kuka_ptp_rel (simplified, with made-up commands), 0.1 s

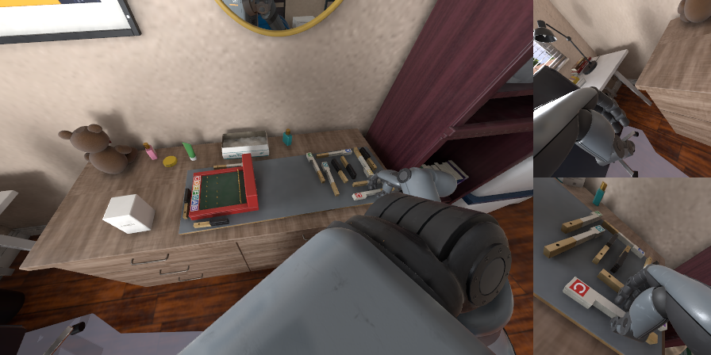R joints -42 16 51 114 55 -60 -22, 162 -665 37, 1 0 -100, 89 -45 1, 20, tips 17 29 123, 25 66 124, 6 66 124, -13 40 67. L joints -35 71 16 127 40 -58 56, 440 453 175, 1 -1 -100, -90 -43 -1, 23, tips 17 -27 124, 25 -67 125, 6 -67 125, -14 -68 121. Torso joints 699. Base. Head -38 52. Camera 109 -82 649, 49 -36 -79, -61 -79 -2

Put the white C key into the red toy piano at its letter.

R: GRIP(16.9)
R: SET_thumb({thumb_x 0.0, thumb_y 4.7, thumb_z -0.5})
R: SET_index({index_x -0.1, index_y -1.1, index_z 0.0})
R: SET_ring({ring_x 0.1, ring_y 0.1, ring_z -1.0})
L: GRIP(23.5)
